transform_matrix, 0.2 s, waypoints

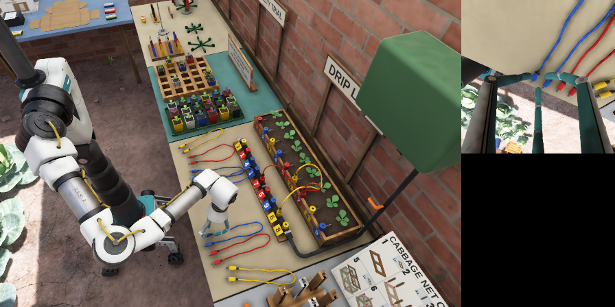R 457 -367 46, -24 -3 -97, 10 -100 0, 34, tips 0 -23 199, 20 12 199, -20 12 199. Base. Camera 469 -840 1156, 10 61 -79, 98 -18 -1
matrix: 0.966 0.096 -0.239 0.457 0.092 -0.995 -0.026 -0.367 -0.241 0.003 -0.971 0.046; gripper: 0.034; thumb: 0.000 -0.023 0.199; index: 0.020 0.012 0.199; middle: -0.020 0.012 0.199
base: 0.000 0.000 0.000

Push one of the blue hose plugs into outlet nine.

matrix: 0.966 0.096 -0.239 0.455 0.092 -0.995 -0.025 -0.367 -0.240 0.003 -0.971 0.038; gripper: 0.033
